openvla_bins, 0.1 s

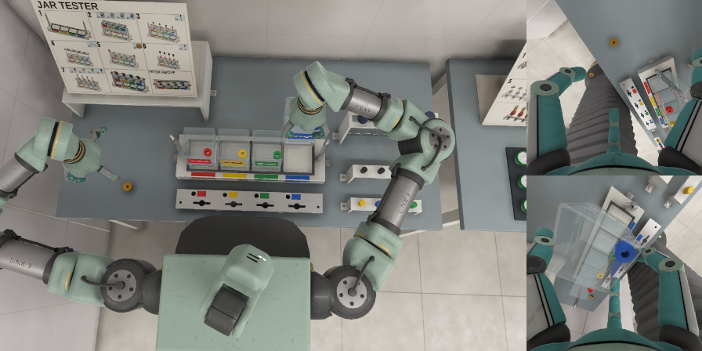R 105 -128 1009, -1 23 97, -3 97 -23, 93, tips 0 -91 141, 31 19 148, -31 19 148. L -432 -17 1014, 0 24 97, 3 -97 24, 124, tips 0 106 132, 45 -26 147, -45 -26 147. Base. Camera 1283, 0 -24 -97

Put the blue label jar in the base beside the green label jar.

130 136 137 128 128 128 140 128 128 128 128 128 128 128 128 128 128 128 128 128 128 128 223 128 128 128 128 128 128 128 128 128 128 128 128
